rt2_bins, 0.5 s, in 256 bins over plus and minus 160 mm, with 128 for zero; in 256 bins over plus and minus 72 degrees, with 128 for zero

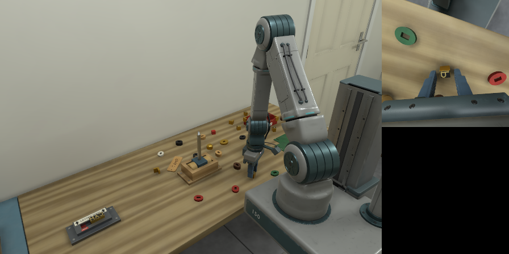R -27 -297 25, 0 -1 -100, 90 44 0, 34. Base. Camera 632 358 769, -43 -75 -50, -86 51 -4

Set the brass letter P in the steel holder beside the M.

0 128 128 128 128 128 128 255 128 128 128
